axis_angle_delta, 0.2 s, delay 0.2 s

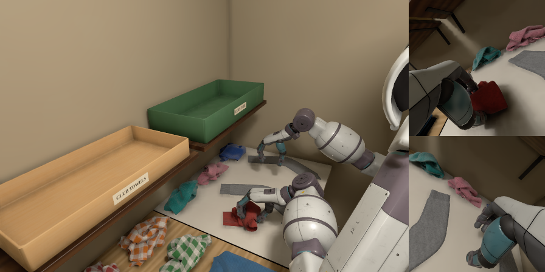R 518 -206 887, 3 1 -100, 100 9 3, 60, tips 21 18 153, 30 98 155, 5 98 154. L 454 103 812, 33 14 -93, -85 -37 -36, 38, tips 21 -27 153, 30 -86 155, 6 -86 155. Base. Camera 81 824 1518, 57 -71 -41, -79 -61 -5

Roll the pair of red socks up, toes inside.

right position: 0.0 0.0 0.0; rotation: -0.78 0.50 0.37 0.1; gripper: 6.0; thumb: 0.0 0.0 0.0; index: 0.0 0.0 0.0; middle: 0.0 0.0 0.0
left position: 0.1 0.1 -0.2; rotation: -0.05 -1.00 0.00 0.7; gripper: 3.0; thumb: 0.0 -0.7 -0.1; index: 0.0 0.6 -0.1; middle: 0.0 0.3 -0.1
